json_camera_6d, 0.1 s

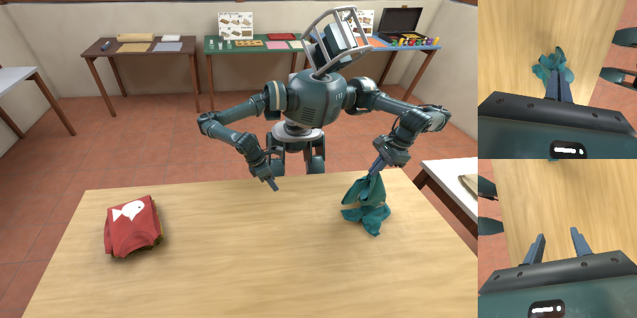R 131 91 838, 51 68 52, 12 55 -83, 50. L 478 43 779, -18 73 66, -4 -67 74, 3. Base. Camera 842, 1 -72 -70
{"right": {"position": [0.131, 0.091, 0.838], "rotation": [0.850, -0.486, -0.202, 0.117, 0.549, -0.828], "gripper": 0.050}, "left": {"position": [0.478, 0.043, 0.779], "rotation": [-0.982, -0.109, -0.151, -0.039, -0.673, 0.738], "gripper": 0.003}, "base": [0.000, 0.000, 0.000]}

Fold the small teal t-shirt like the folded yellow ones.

{"right": {"position": [0.131, 0.091, 0.839], "rotation": [0.850, -0.486, -0.201, 0.117, 0.549, -0.828], "gripper": 0.050}, "left": {"position": [0.473, 0.021, 0.753], "rotation": [-0.958, -0.172, -0.228, -0.059, -0.660, 0.748], "gripper": 0.004}, "base": [0.000, 0.000, 0.000]}
